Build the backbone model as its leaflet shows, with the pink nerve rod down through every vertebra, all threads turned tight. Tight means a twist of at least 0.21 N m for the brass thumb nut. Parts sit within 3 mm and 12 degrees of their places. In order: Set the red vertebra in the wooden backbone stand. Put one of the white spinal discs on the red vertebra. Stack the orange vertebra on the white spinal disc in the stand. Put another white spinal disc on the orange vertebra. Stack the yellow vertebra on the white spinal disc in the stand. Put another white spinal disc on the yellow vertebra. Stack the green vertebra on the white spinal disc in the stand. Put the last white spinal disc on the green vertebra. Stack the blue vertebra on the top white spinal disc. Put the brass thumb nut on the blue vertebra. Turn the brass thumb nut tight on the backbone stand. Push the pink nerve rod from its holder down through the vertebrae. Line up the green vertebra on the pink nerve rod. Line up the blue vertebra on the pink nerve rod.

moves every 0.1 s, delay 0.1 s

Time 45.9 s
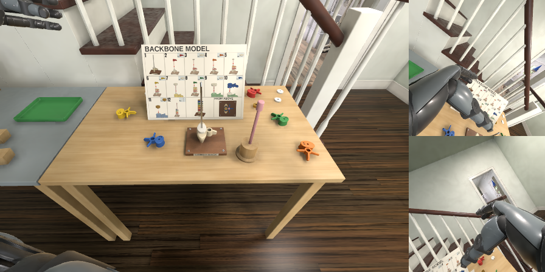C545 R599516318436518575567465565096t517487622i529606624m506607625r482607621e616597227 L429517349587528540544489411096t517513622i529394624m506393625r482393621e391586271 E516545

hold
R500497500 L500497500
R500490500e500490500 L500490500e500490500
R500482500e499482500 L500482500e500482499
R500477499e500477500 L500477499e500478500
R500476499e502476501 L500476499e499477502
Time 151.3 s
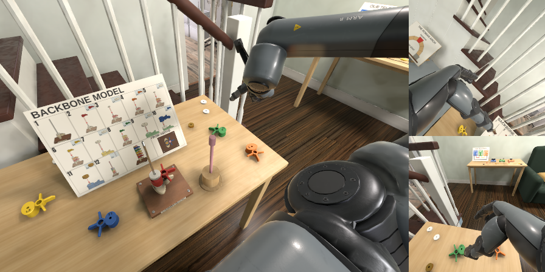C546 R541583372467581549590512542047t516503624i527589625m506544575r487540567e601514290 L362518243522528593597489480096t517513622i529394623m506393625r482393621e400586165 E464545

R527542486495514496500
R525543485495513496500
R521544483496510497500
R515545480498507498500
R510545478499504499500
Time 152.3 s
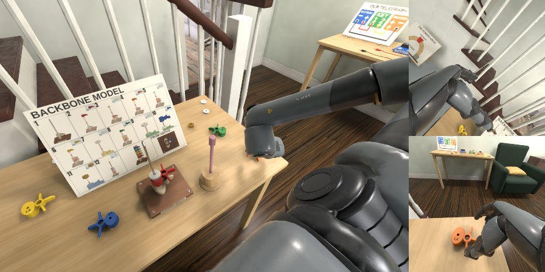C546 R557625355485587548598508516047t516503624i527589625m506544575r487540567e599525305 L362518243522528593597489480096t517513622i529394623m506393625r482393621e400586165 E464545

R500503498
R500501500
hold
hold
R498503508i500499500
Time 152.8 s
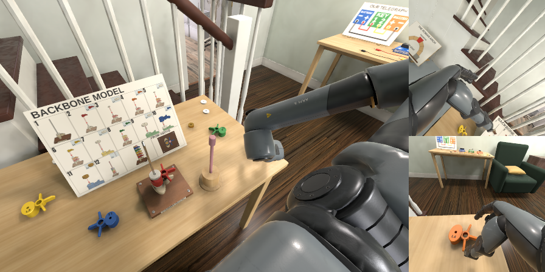C546 R557627354485587548598508516047t516503624i527589625m506544575r487540567e599526306 L362518243522528593597489480096t517513622i529394623m506393625r482393621e400586165 E464545

R495506516
R493509522500501500500t501505500i500495500m500500499r500500499
R493511524t500502500i500498500m500501500
R495512518501501499500i500498500m500500499
R497511509t500508500i499492500m500500499r500500499
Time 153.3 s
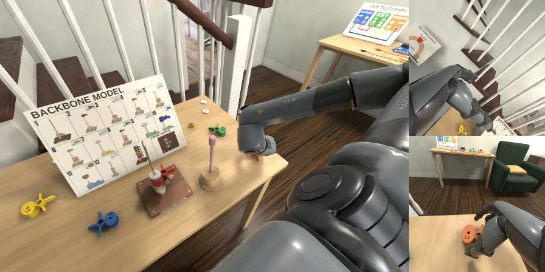C546 R554632365486587548599507515043t517505624i527586625m506544575r487540566e597535312 L362518243522528593597489480096t517513622i529394623m506393625r482393621e400586165 E464545

R498511504500500500500t500501500i500498500m500499500r500500501
R499510503t500507500i499493500m500500499r500500499
R500506502t500498500i500504500m500500501r500500501
hold
R500500499
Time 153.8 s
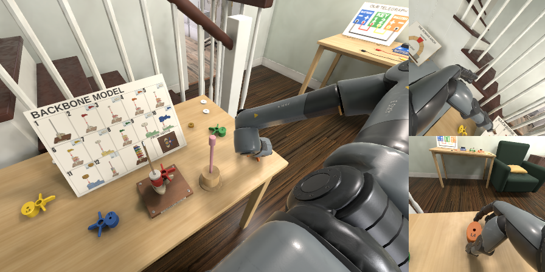C546 R553636366487587548599507515038t517509624i527583625m506544574r487540567e597539314 L362518243522528593597489480096t517513622i529394623m506393625r482393621e400586165 E464545

R500500499t500501500i500496500
Rt500504500i500496500
Ri500496500
Rt500503500i500495500
Rt500503500
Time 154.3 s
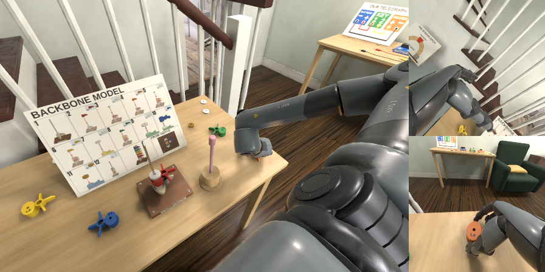C546 R553636366486587548599507515034t517511624i527580625m506544575r487540567e597539315 L362518243522528593597489480096t517513622i529394623m506393625r482393621e400586165 E464545

Ri500495500
Rt500503500i500494500
Rt500504500
Rt500501500i500497500
Rt501508499i500493498m500500498r500500498
Rt501514498i499487497m500500497r500500497
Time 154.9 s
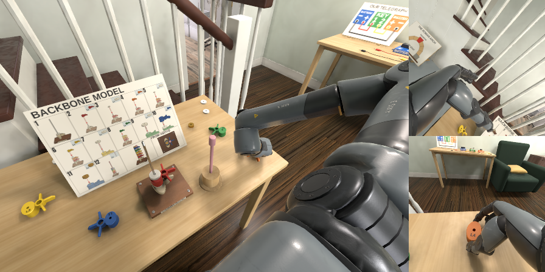C546 R553636366486587548599507515030t517513624i526574625m506544575r487540567e597539315 L362518243522528593597489480096t517513622i529394623m506393625r482393621e400586165 E464545

Rt501516498i499485497
Rt502517498i499484497m500500497r500500497
Rt502517498m500500497r500500497
Ri499484496m500500497
Rm500500497r500500497
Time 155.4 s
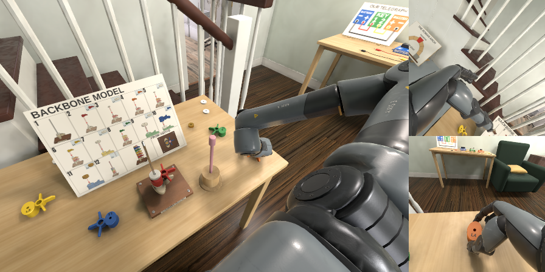C546 R553636366486587548599507515027t516515624i526573625m506544569r487540562e597539315 L362518243522528593597489480096t517513622i529394623m506393625r482393621e400586165 E464545

hold
R500499500m500500497r500500497
R500495500
R500490500m500500497r500501498
R500485500
R500480501
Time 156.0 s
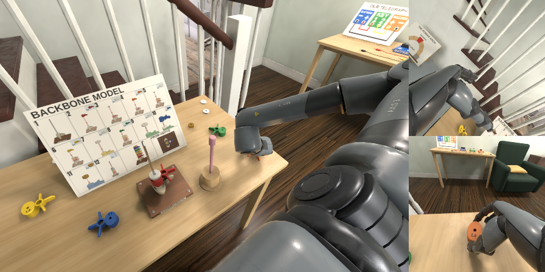C546 R553633366486587548599507515027t515515624i526573625m506544565r487541558e597536313 L362518243522528593597489480096t517513622i529394623m506393625r482393621e400586165 E464545

R497474501500498500500t504517497m500501498r500501499
R493469502500495500500
R486466503500490500500
R480466503500485500500
R476466504500482500500
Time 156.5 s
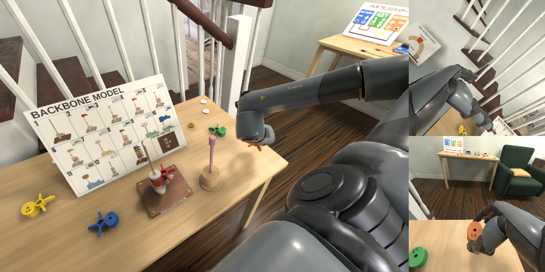C546 R549617367481587546596507526028t516515623i526573625m506545563r487542557e598525306 L362518243522528593597489480096t517513622i529394623m506393625r482393621e400586165 E464545

R476467504500482501500
R476469503500482501500e504488483
R475470501500482500500
R475472498500482500500
R474475495500482501500
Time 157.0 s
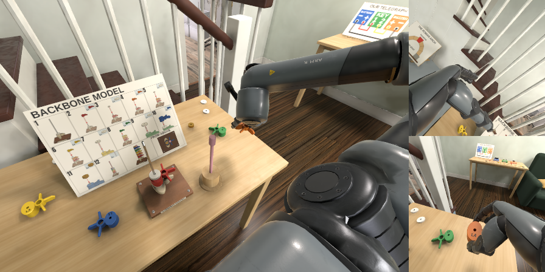C546 R535599368467587537582507557028t516515623i526573625m506545563r487542557e600518298 L362517243522528593597489480096t517513622i529394623m506393625r482393621e400586165 E464545

R473477493501482501500
R474480490500482501500
R473482487500482501500
R473485485500482500500
R473487484500482500500
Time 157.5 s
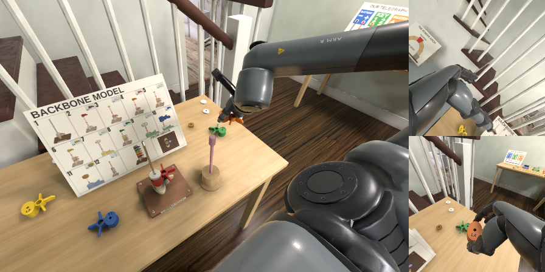C546 R519588361456587524558507581028t516515623i526573625m506545563r487542557e601516293 L362517243522528593597489480096t517513622i529394623m506393625r482393621e400586165 E464545

R473488483500482501500
R473488482500482501500
R473488482500482501500
R472489482500482501500
R472489482499482501500
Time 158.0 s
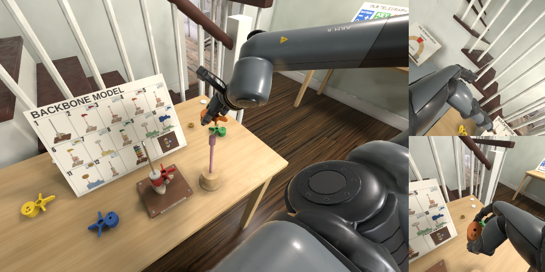C546 R504582351451587507527507596028t516515623i526573625m506545563r487542557e601516293 L362517243522528593597489480096t517513622i529394623m506393625r482393621e400586165 E464545

R473489482499482501500
R473489483500482501500
R473489483500483500500
R472489482500483500500
R471489481500482501500
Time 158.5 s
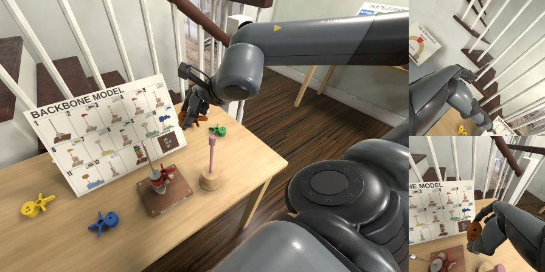C546 R489575340452587490493507599028t516515623i526573625m506545563r487542557e599521301 L362517243522528593597489480096t517513622i529394623m506393625r482393621e400586165 E464545

R471488482500482501500
R472489482500483501500t504517498i498483496r500501499
R474490483500484501500
R481492487500488500500
R488495492500493500500
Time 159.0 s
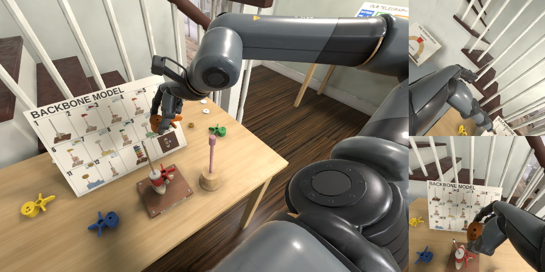C546 R474570330457587475461507592028t517514623i526573625m506545563r486543556e593529315 L362518243522528593597489480096t517513622i529394623m506393625r482393621e400586165 E464545

R494497496
R498498498500499501500
hold
R500500500
hold
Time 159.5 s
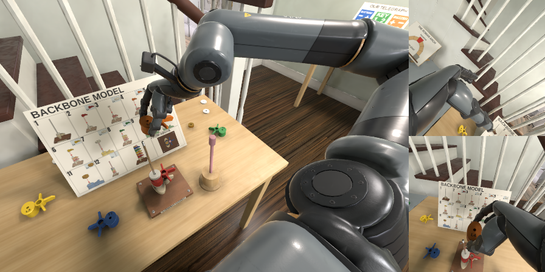C546 R471569328458587473457507590028t517514623i526573625m506545563r486543556e592530317 L362517243522528593597489480096t517513622i529394623m506393625r482393621e400586165 E464545

hold
hold
R497501494500500499500e495500505
R493503488501500498500
R491504486502500498500
R492505487502500498500
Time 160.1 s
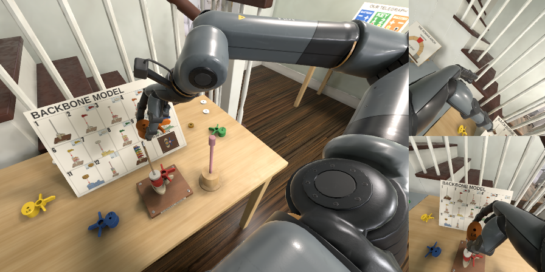C546 R469570324460588475457507590028t517514623i526573625m506545563r486543556e588532321 L362518243522528593597490480096t517513622i529394623m506393625r482393621e400586165 E464545

R495505491
R499505496
R500505499
R500506499
R500506499
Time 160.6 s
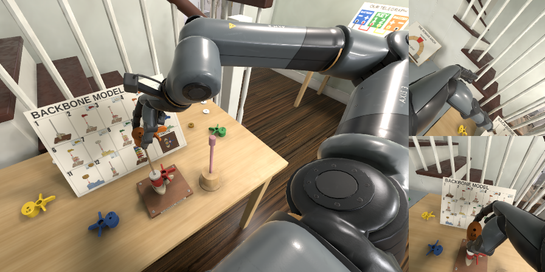C546 R468573322460588475458506590028t517514623i526573625m506545563r486543556e586534323 L362518243522528593597489480096t517513622i529394623m506393625r482393621e400586165 E464545

R500505500
R501503500
hold
R500500500
hold
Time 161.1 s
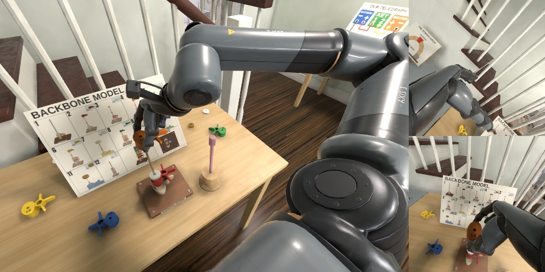C546 R468575322460588475457506590028t517515623i526573625m506545563r486543556e586534323 L362518243522528593597489480096t517513622i529394623m506393625r482393621e400586165 E464545

hold
R500503500
R500506500
R500508500
R500509500
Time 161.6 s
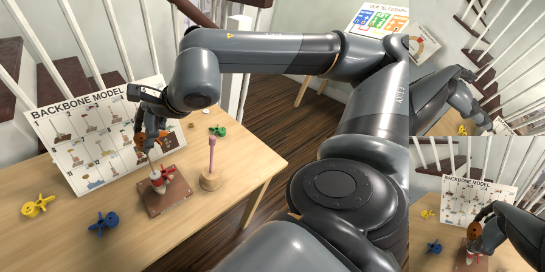C546 R468577322460588475458506590028t517515623i526573625m506545563r486543556e586535323 L362518243522528593597489480096t517513622i529394623m506393625r482393621e400586165 E464545

R501509499
R501510499
R501512500
R500514499500499500500t502517498i499484496
R500518499
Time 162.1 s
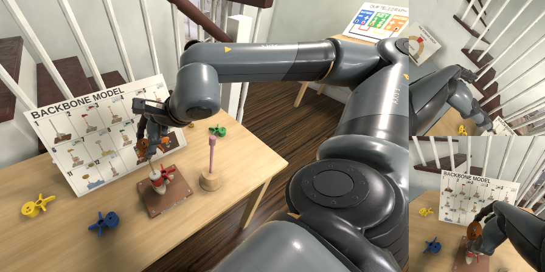C546 R468584322461588475457506590028t517515623i526573625m506545563r486543556e586537324 L362518243522528593597489480096t517513622i529394623m506393625r482393621e400586165 E464545

R501522499
R501524499
R501524499
R501524499
R501524499
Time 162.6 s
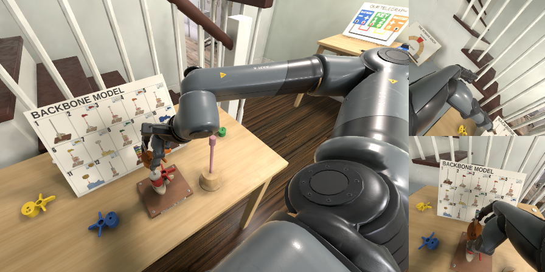C546 R468597322461588475457506590028t517516624i526574625m506545563r486543556e585541325 L362518243522528593597489480096t517513622i529394623m506393625r482393621e400586165 E464545

R501523499
R501522499
R501517498
R501512498500499500500e499502501
R501510499
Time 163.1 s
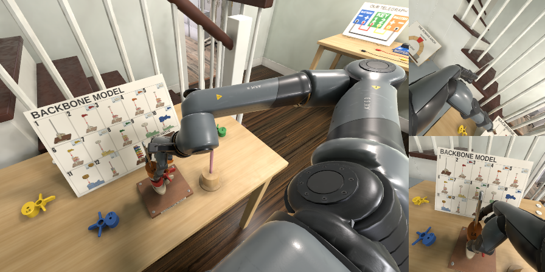C546 R468607322461588475456506590027t517516624i526575625m506545563r486543556e584545327 L362518243522528593597489480096t517513622i529394623m506393625r482393621e400586165 E464545

R501507499
R501504499
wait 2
Rt502514498i499483497
Rt501510499i499488499m500500501
Rt500497501i500503502m500499504r500499502
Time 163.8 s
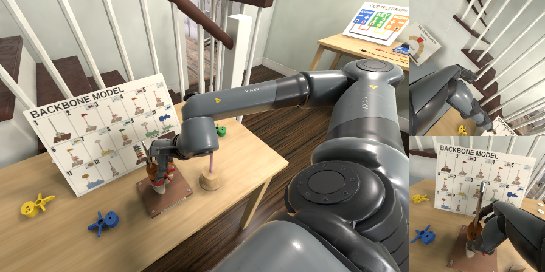C546 R468609322461588475456506590027t517516624i526575625m506545563r486543556e584546327 L362517243522528593597489480096t517513622i529394623m506393625r482393621e400586165 E464545

Rt501486501i502518501m500498507r500499505
Rt501477500i503525499m500500507r500497507
Rt500477499i502525497m500500506r500499505
Rt500485498m500500506r500499506
Rt500491497m500500504
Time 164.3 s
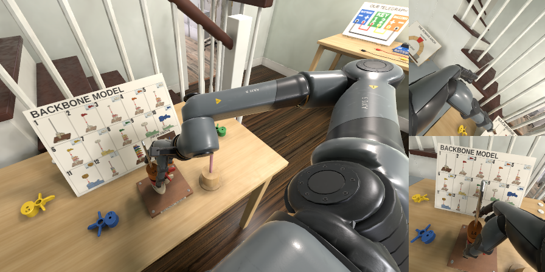C546 R468609322461588475456506590063t517493624i529602625m506544572r487541563e584546327 L362517243522528593597489480096t517513622i529394623m506393625r482393621e400586165 E464545

hold
R501499500
R504494503
R508488506
R514482510499500500500t500500501
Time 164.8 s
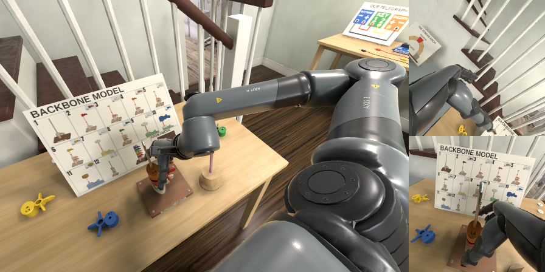C546 R469607323461589475456506590070t517487621i529605624m506544575r487541566e586543325 L362517243522528593597489480096t517513622i529394623m506393625r482393621e400586165 E464545

R520476515499501500500
R521470522499502500500
R518466529499504501500
R510464535499508503500
R504466538498511504500t500499500
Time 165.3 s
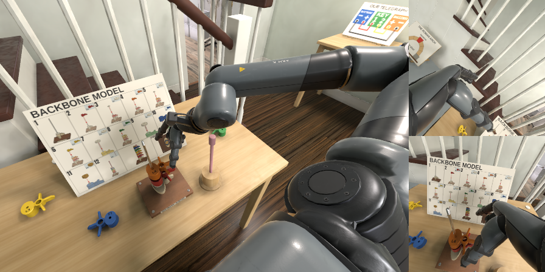C545 R479591334459588476461507592070t517488622i529605624m506544575r487541566e595529313 L362517243522528593597490480096t517513622i529394623m506393625r482393621e400586165 E464545

R505475539498514505500
R510485537499517506500
R514491534499518506500
R515494532499518507500
R514496532499517507500
